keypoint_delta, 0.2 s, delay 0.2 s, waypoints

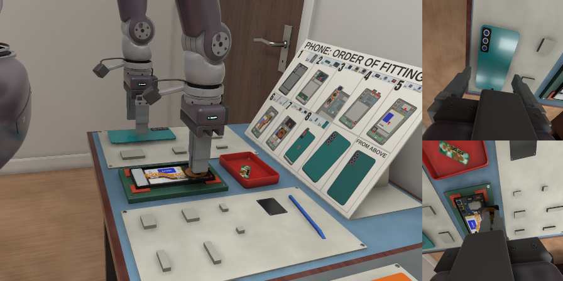R 2 302 614, 1 100 0, 37 0 -93, 9. L -158 319 858, 0 100 0, 39 0 -92, 94. Base. Camera 362, 3 38 92, 100 -8 0

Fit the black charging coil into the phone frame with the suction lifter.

R461502516501499490494499507 L500500500503499495499501503 B500500500
